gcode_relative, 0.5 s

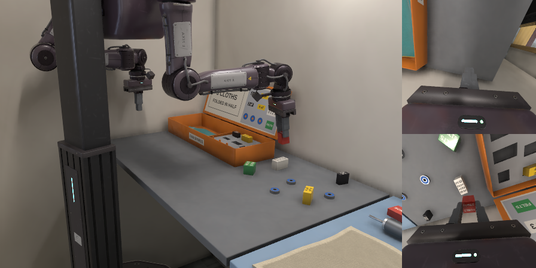R 448 -356 925, 12 -7 -99, 49 87 0, 29. L 255 222 952, 0 0 -100, -100 9 0, 0. Base. Camera -625 -993 1278, 69 67 -29, 70 -72 1

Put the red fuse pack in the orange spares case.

T1 G91 G1 X15.4 Y87.3 Z-15.1 A1.5 B2.7 C13.5 S26.9
T2 G91 G1 X0.0 Y0.0 Z0.0 A0.0 B0.0 C0.0 S3.3
